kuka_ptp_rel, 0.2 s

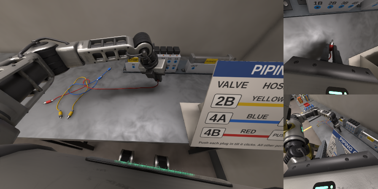R joints 31 70 40 107 -41 108 -14, 255 -335 402, 30 83 -47, 94 -34 0, 28. L joints 78 23 -84 98 -108 68 59, 476 -24 59, 24 -37 -90, -31 -91 29, 12. Torso joints 387. Base. Head 8 53. Camera 113 10 401, 59 8 -80, 14 -99 0

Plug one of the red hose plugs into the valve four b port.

R: PTP_REL {A1 0.03, A2 0.06, A3 -0.06, A4 -0.03, A5 0.02, A6 -0.03, A7 -0.01}
L: PTP_REL {A1 0.68, A2 -6.84, A3 -1.09, A4 -5.37, A5 -3.91, A6 0.00, A7 10.66}
L: GRIP(0.0)
